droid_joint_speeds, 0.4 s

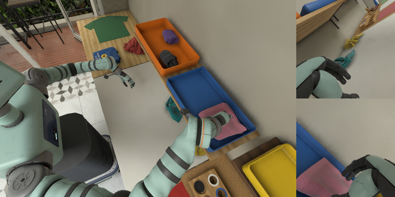R joints 96 60 -61 62 89 -66 47, 725 -285 1197, 33 8 -94, 95 0 33, 41, tips 13 13 104, 18 66 105, 4 66 105. L joints 27 48 -13 106 92 -70 3, 513 211 903, 12 -24 -96, -68 68 -25, 30, tips 12 -18 104, 18 -61 105, 3 -61 105. Torso joints 243. Base. Camera 405 -358 1696, 21 46 -86, 92 -39 1

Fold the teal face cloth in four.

[0.01, 0.00, 0.01, 0.00, 0.01, -0.01, 0.00, 0.49, 0.000, 0.000, 0.000, 0.000, 0.000, 0.000, 0.000, 0.000, 0.000, 0.00, 0.00, 0.00, 0.00, 0.00, 0.00, 0.00, 0.62, 0.000, 0.000, 0.000, 0.000, 0.000, 0.000, 0.000, 0.000, 0.000, 0.000, 0.000, 0.000, 0.000]
